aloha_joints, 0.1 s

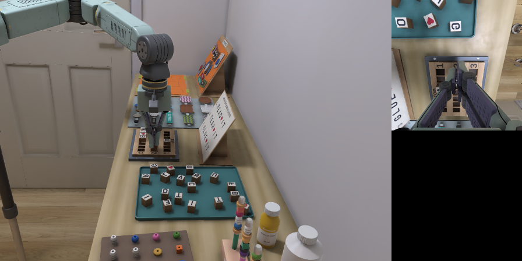R joints -84 99 98 117 86 79 36, 619 194 59, 0 0 -100, -93 -37 0, 0. Torso joints 609. Base. Camera 942 -554 493, -24 86 -44, 95 30 6
[-1.464, 1.719, 1.703, 2.037, 1.497, 1.387, 0.633, 0.00, 0.609, 0.000, 0.000, 0.000]

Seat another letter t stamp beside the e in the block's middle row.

[-1.463, 1.715, 1.709, 2.036, 1.502, 1.384, 0.632, 0.00, 0.609, 0.000, 0.000, 0.000]
